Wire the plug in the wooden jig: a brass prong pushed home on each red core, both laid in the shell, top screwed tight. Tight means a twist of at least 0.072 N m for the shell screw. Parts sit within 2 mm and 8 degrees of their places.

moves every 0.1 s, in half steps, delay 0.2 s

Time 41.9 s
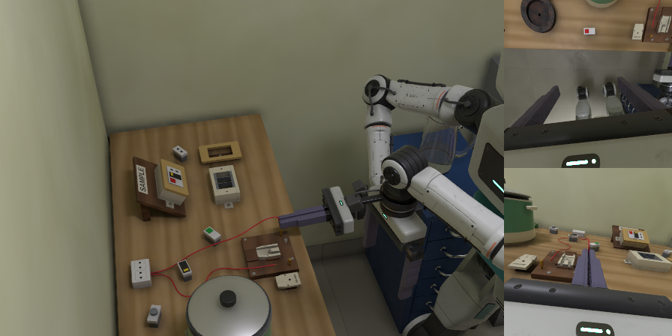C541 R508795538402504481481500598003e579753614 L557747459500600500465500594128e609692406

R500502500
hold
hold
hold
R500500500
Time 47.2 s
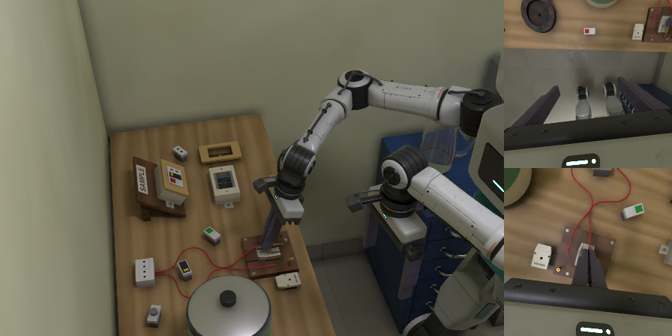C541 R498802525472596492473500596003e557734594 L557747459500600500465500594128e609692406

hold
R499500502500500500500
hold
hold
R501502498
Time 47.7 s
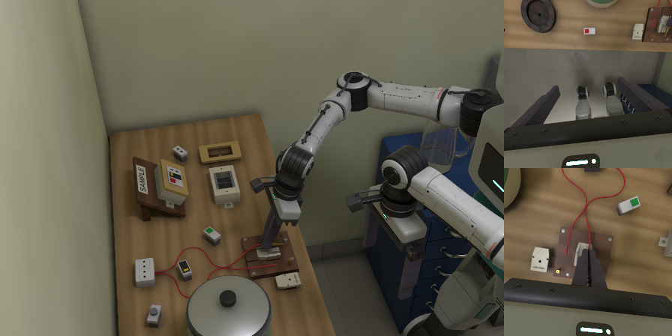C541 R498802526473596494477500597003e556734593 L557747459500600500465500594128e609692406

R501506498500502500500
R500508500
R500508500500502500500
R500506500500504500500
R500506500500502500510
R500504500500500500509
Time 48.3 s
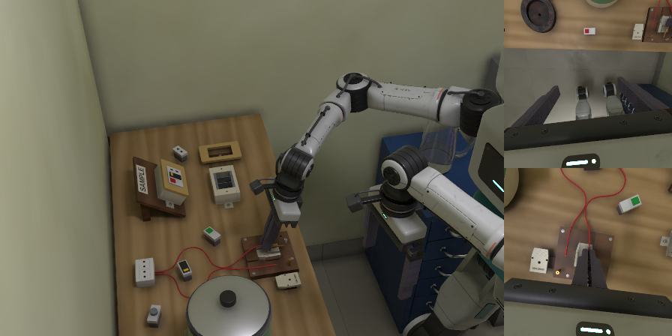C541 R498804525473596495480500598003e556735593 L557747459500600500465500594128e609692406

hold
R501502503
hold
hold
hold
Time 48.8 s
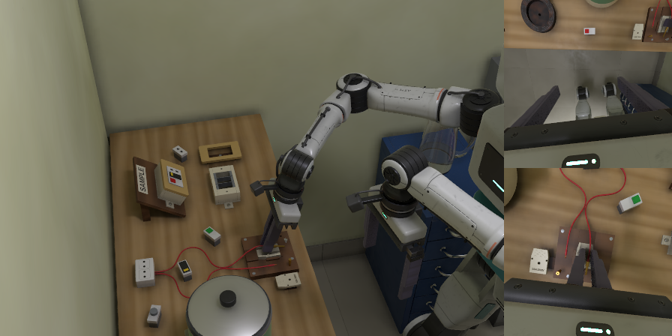C541 R499804525473596495480500598012e556735593 L557747459500600500465500594128e609692406

hold
hold
R500494500502502494500
R503488499502502488500
R504482489502500484500
R506484479503500480500
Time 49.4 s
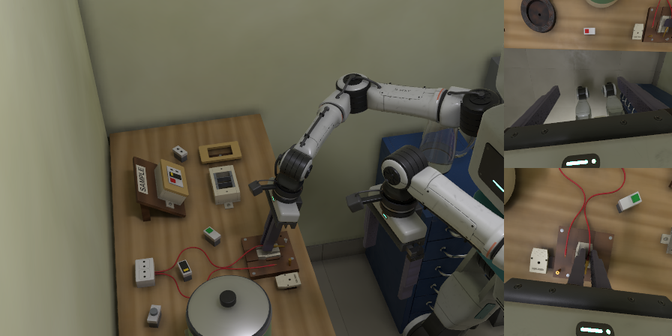C541 R499803525477597496480500598012e555735591 L557747459500600500465500594128e609692406

R504492461506500477500
R503500446506500477500
R504510448504500482500
R503516463502500488500
R502518482500500494500
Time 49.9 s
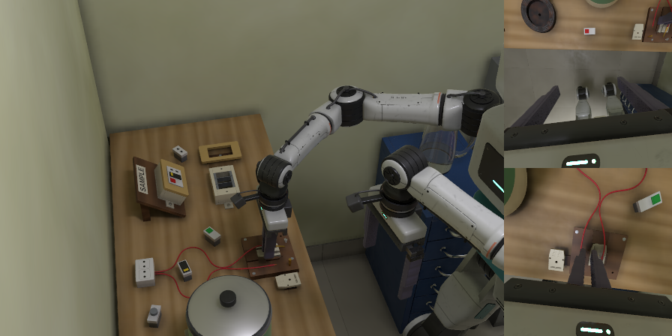C541 R500802514497600500480500598012e549734574 L557747459500600500465500594128e609692406

R500516496
hold
hold
hold
R500504500
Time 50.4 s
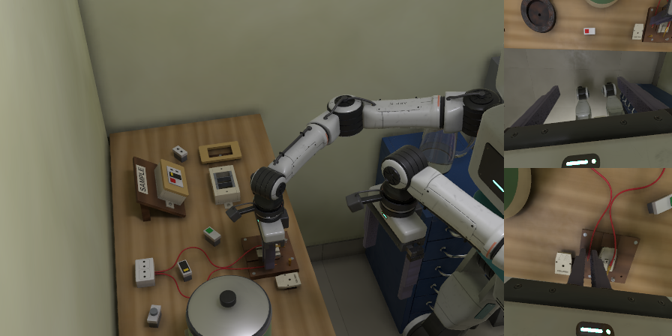C541 R500805512500600500480500598012e548736570 L557747459500600500465500594128e609692406

R500508500500502500500
R500512500e499498497
R498512499
R500510500
R502508501
hold
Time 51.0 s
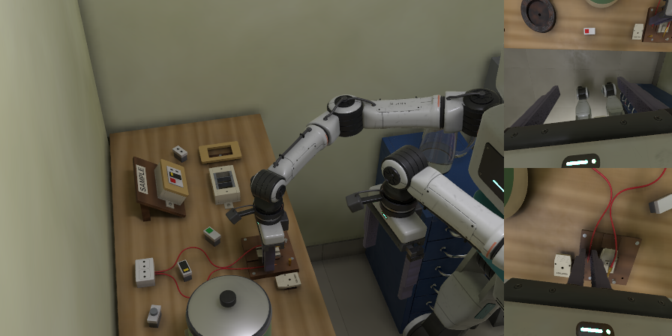C541 R500808512500600500481500598012e549736570 L557747459500600500465500594128e609692406

hold
R497502501500500500488
hold
hold
R500502500
hold
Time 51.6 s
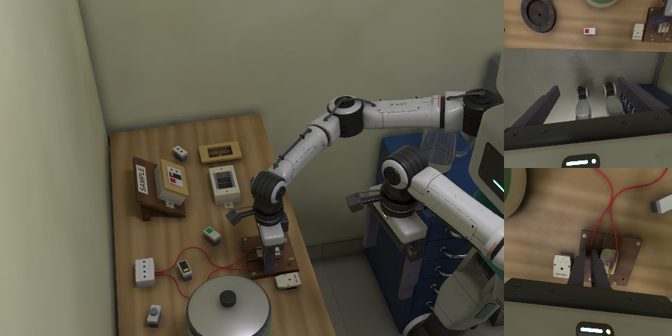C541 R500808512500600500481500598012e549736570 L557747459500600500465500594128e609692406

hold
hold
hold
R500494500500500506500
R500486500497500514500
R502478501495500524500
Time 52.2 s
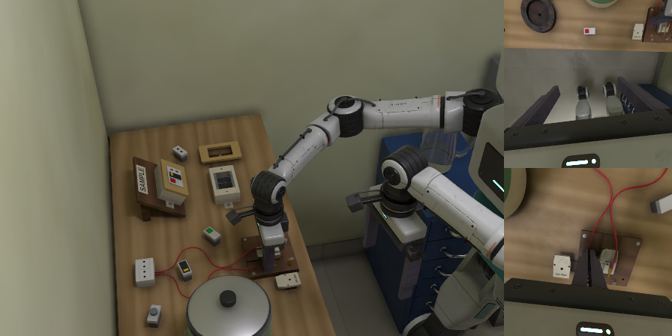C541 R500808512498600500481500598003e549736571 L557747459500600500465500594128e609692406

R506476500493500530500
R511478500493500531500
R513480500495500532500
R513482500495500532500
R513482500493500531500
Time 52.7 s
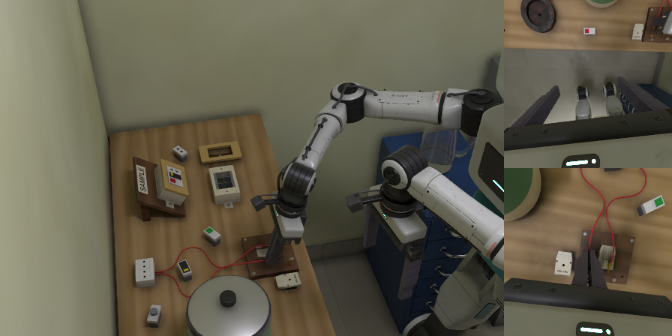C541 R502802512470595495481499598003e552735585 L557747459500600500465500594128e609692406

R513486500493500531500e516498538
R511490500494500534500
R509492499494500534500
R510494502495500532500
R510494502495500532500
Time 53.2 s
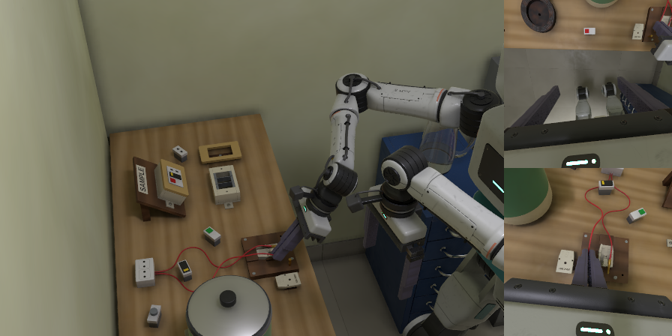C541 R506798512439579489481500598003e557736594 L557747459500600500465500594128e609692406

R508494501494500534500
R508494501494500534500
R510496502494500534500
R510494502494500534500
R511494500493500536500e507530498
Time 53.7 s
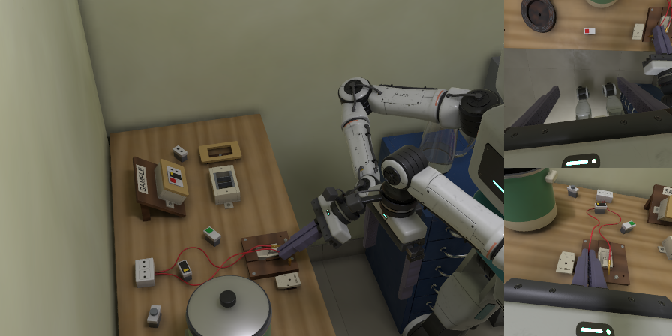C541 R508797513420558485482500598003e560743597 L557747459500600500465500594128e609692406

R511494500493500536500e505530491
R511494500494498534500
R508496501494500534500
R506498500494500534500
R504498500494500534500
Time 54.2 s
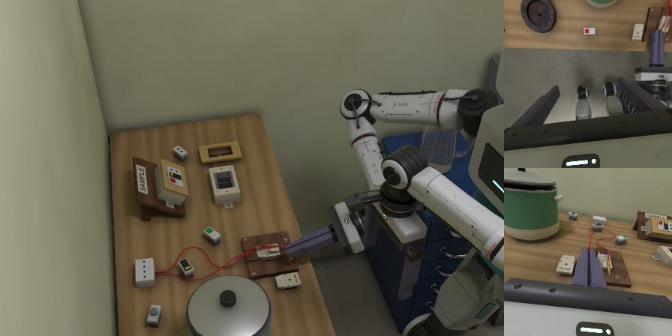C541 R511795513406528482481500598003e562752595 L557747459500600500465500594128e609692406

R506500502493500531500
R506500502495500526500
R504502500498500518500e499516485
R502504501498500510500
R500502500
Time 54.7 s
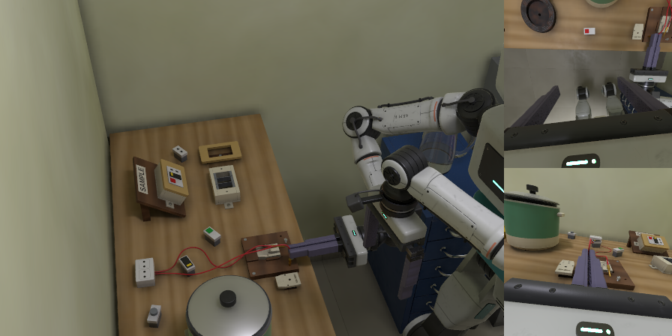C541 R513796513402500481481500598003e564760591 L557747459500600500465500594128e609692406

R500502500
hold
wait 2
R500502500
R500504500
R500506500
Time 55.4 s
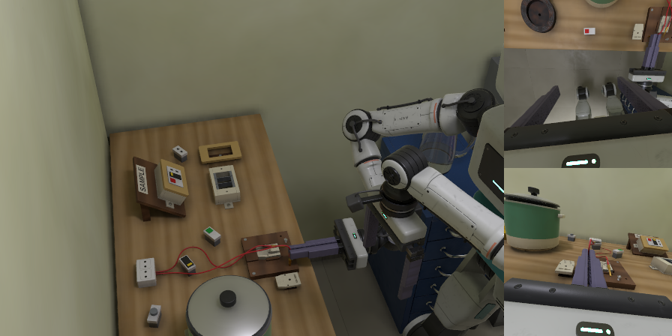C541 R513796513402500481481500598003e563761590 L557747459500600500465500594128e609692406

R500506500
R500506500
R500506500
R500506500
hold
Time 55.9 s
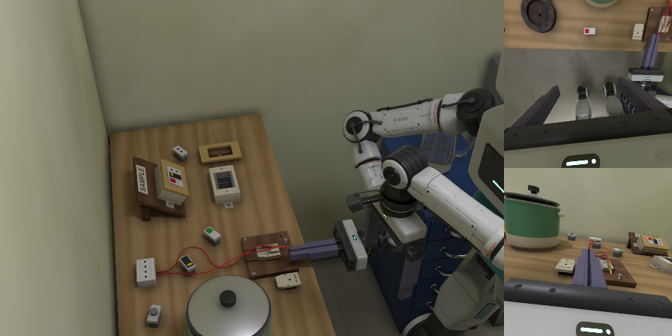C541 R513797513402499481481500598003e564761590 L557747459500600500465500594128e609692406

hold
hold
R500506500
R500508500
R500510500
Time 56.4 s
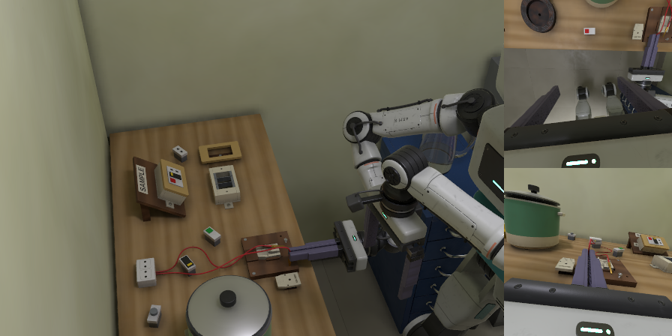C541 R513798513402499481481500598003e564762590 L557747459500600500465500594128e609692406

R500510500
R500510500
R500512500
hold
hold
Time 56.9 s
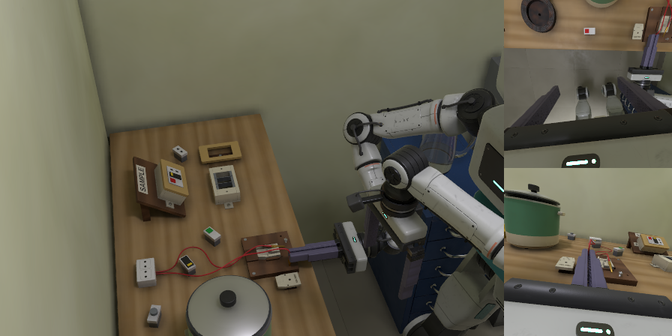C541 R513799513402498481481500598003e564763589 L557747459500600500465500594128e609692406

R500508500
R500502500
R500492500
R499480502
R495474502500502494500
R492478504500502487500
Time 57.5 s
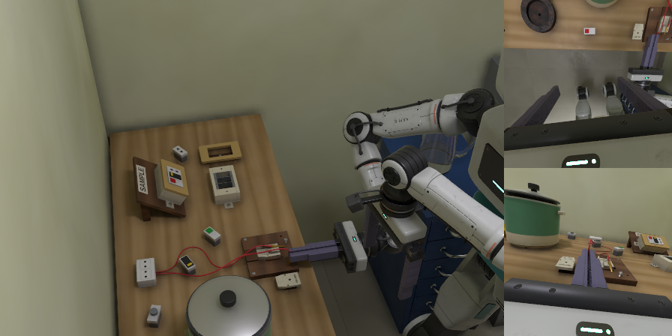C541 R513797513402500481481500598003e564761591 L557747459500600500465500594128e609692406

R488486504504504478500e490470509
R485496507505508470500e488466508
R483500506504508467500e491468507
R483500506504508465500
R483500506504508465500
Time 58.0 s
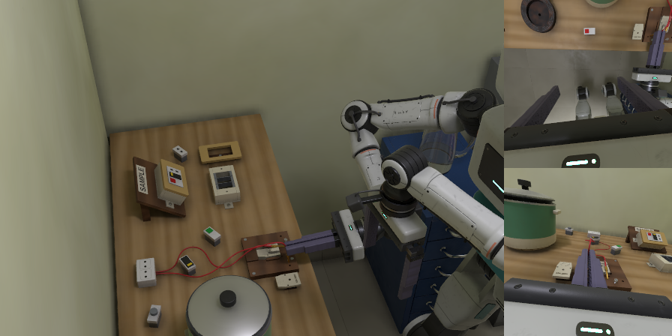C541 R510794515403519486486501599003e562753594 L557747459500600500465500594128e609692406

R483500506504508465500
R482502508504508465500
R484504509504508465500
R485508512502508465500
R487510512500506464500e491466501
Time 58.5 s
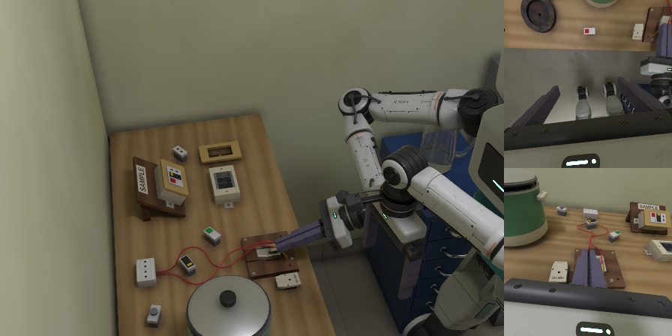C541 R504794517415553495494500600003e559746594 L557747459500600500465500594128e609692406

R489512513500506464500e492470499
R491514514500508464500
R491514514500508464500
R491514514498508465500
R491514514498508465500
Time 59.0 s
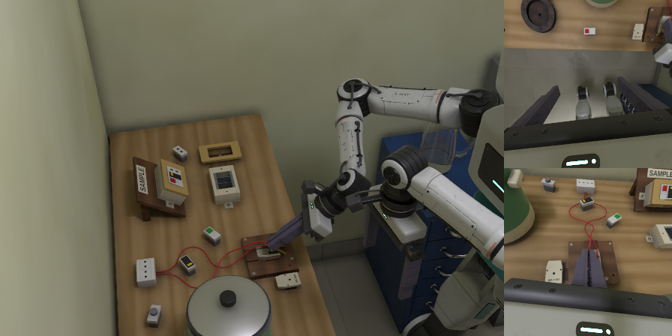C541 R501797520438579501502500600003e557739594 L557747459500600500465500594128e609692406

R491514512500506466500
R493514508501502468500
R496512505501494475500
R499510497500482483500
R501508492500472487500
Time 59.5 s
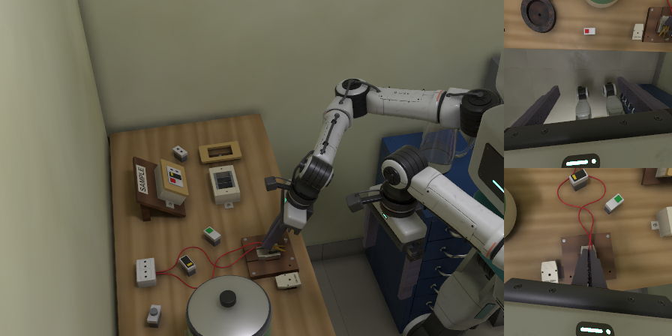C541 R499801523465594502504500600003e555738590 L557747459500600500465500594128e609692406

R503508491501474492500
R503506492500482496500
R501504496501490498500
R500500500
hold
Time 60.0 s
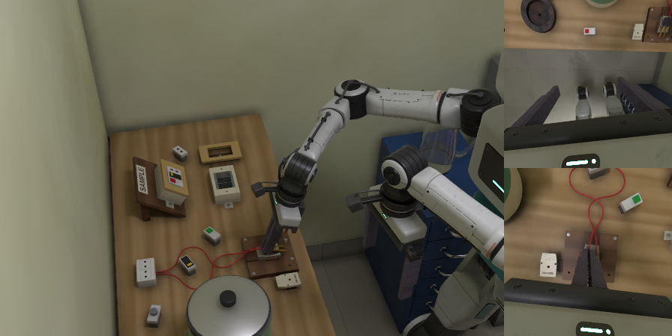C541 R499802521472596496485500599003e555738589 L557747459500600500465500594128e609692406

hold
R500502500
R500504500
R502508501500498500500
R502510501
R500508500
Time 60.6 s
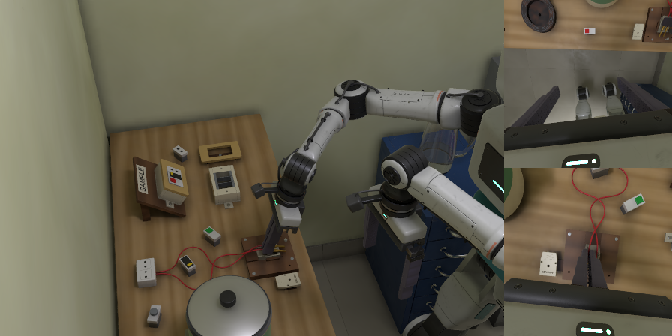C541 R499803521472596496484500599003e555738590 L557747459500600500465500594128e609692406

R500504500501500498510
R500502500501500498505
hold
hold
hold
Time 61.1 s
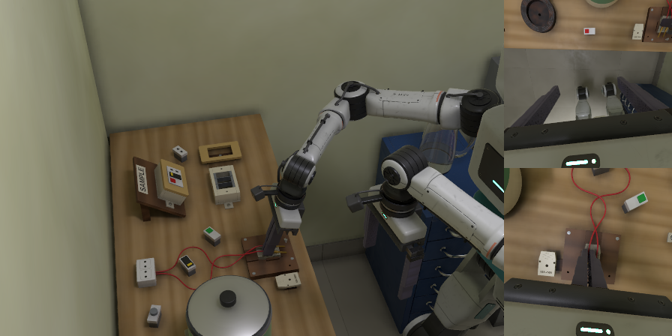C541 R499804521473596496483499599003e555738589 L557747459500600500465500594128e609692406

hold
hold
hold
hold
R502494501500498496500
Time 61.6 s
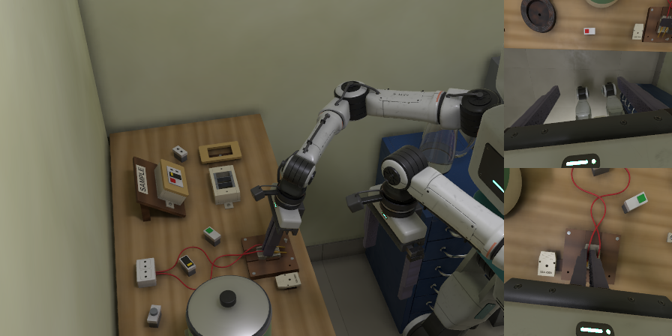C541 R499804521473596496483499599006e555738589 L557747459500600500465500594128e609692406

R502488501502498490500
R502482501504498484500
R502482501503496480540e486484474
R499486502504498478540e486484469
R498494506505500476540e486492463
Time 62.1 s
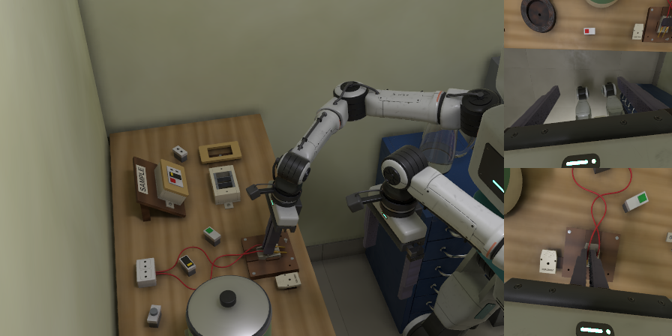C541 R500801521482598497482500598007e553736586 L557747459500600500465500594128e609692406

R499498504505500481539
R499498502503500486500
hold
R498500499501500498500
hold
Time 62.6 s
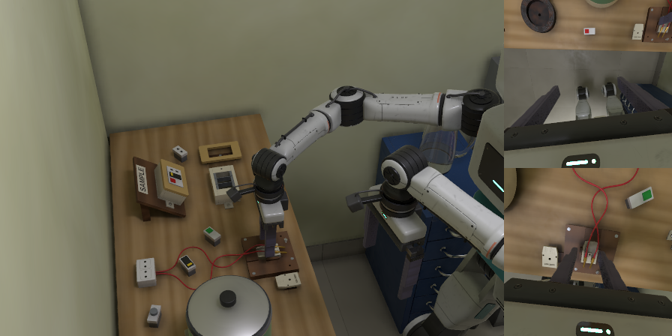C541 R500800522500600500481500598051e550735578 L557747459500600500465500594128e609692406

R500500500
hold
hold
hold
R492504499
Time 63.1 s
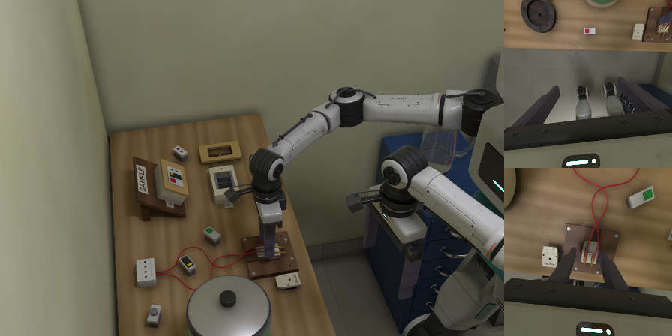C541 R499800522500600500481500598051e550735578 L557747459500600500465500594128e609692406

R482508498
R472512496
R465516496
R467518496
R472518496
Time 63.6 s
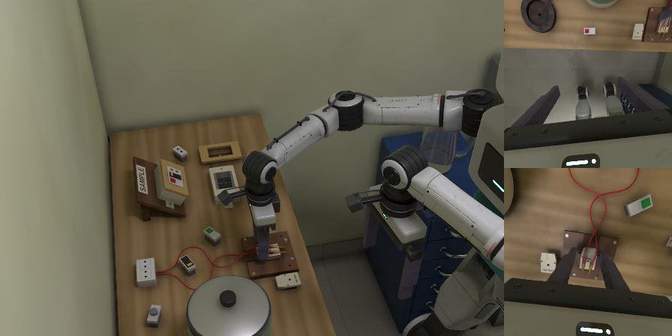C541 R493803521500600500481500598051e549736572 L557747459500600500465500594128e609692406

R482516498
R490512498
hold
hold
R499500502500500500460
